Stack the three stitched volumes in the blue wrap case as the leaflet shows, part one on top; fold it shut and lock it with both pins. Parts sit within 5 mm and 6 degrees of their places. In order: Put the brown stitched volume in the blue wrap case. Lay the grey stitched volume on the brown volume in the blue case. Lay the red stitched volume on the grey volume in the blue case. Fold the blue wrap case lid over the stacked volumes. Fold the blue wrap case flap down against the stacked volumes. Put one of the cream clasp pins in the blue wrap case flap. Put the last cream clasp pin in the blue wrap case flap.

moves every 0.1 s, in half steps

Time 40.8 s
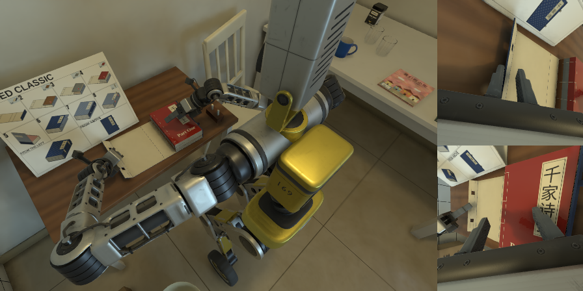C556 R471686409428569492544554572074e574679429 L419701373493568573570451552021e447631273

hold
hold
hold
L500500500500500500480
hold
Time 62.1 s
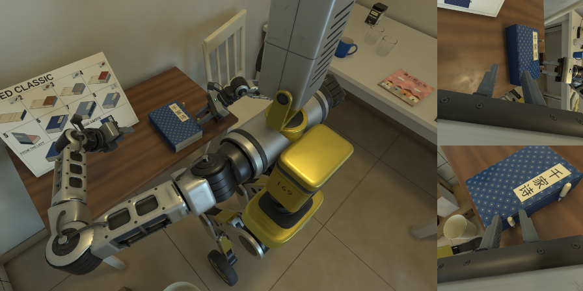C556 R496690413427564476469500595030e605673438 L437671379536565567575437521040e445628276

R512472506
R528448512
R547442522498502499500
R562444529
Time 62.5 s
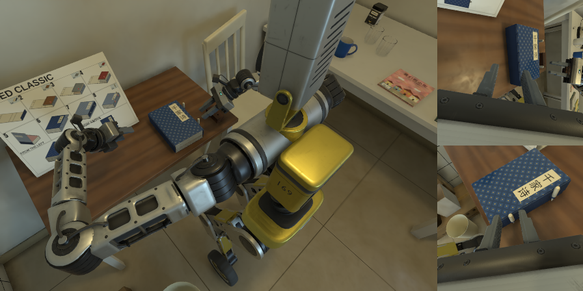C556 R502681416427564477470500595030e609668442 L437671379536565567575437521040e445628276

R570446529
R568452521502498501500
R544472511
R514490503
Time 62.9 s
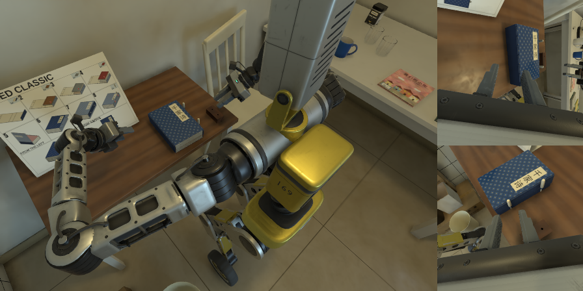C556 R515672421427564477470500595030e623657444 L437671379536565567575437521040e445628276

hold
hold
hold
hold
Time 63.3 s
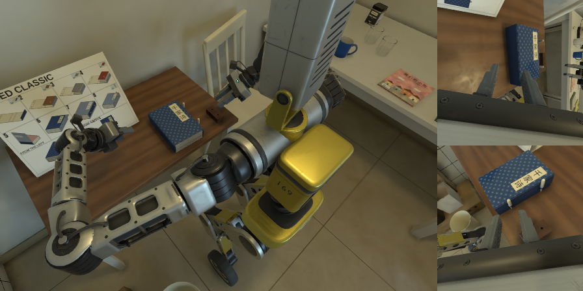C556 R515672421427564477470500595030e623657444 L437671379536565567575437521040e445628276

hold
hold
hold
hold
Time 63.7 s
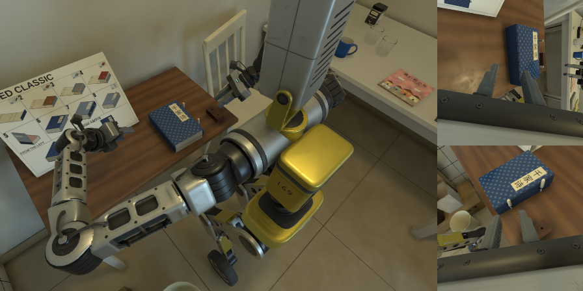C556 R515672421427564477470500595030e623657444 L437671379536565567575437521040e445628276

hold
hold
hold
hold
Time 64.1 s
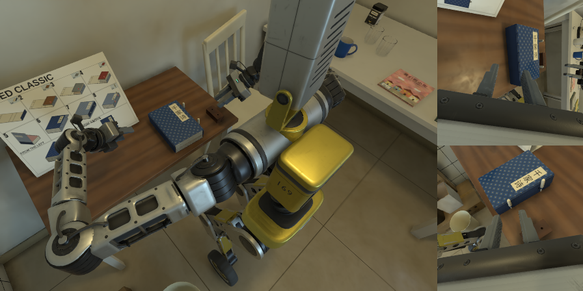C556 R515672421427564477470500595030e623657444 L437671379536565567575437521040e445628276

done
